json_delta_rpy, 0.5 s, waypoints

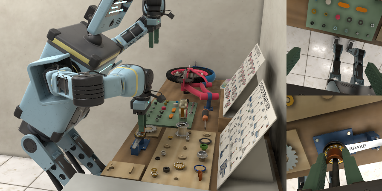R 400 -196 83, 0 0 -100, 1 -100 0, 27. L 354 213 354, 0 0 -100, 0 -100 0, 110. Base. Camera 715 -1389 627, -24 92 -32, 97 25 -1

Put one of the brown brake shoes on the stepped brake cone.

{"right": {"position": {"x": -4.4, "y": 0.4, "z": -5.9}, "grip": 0.00}, "left": {"position": {"x": -0.1, "y": 0.0, "z": 0.0}}, "base": {"forward": 0.0, "left": -0.1, "turn_left": 0.0}}
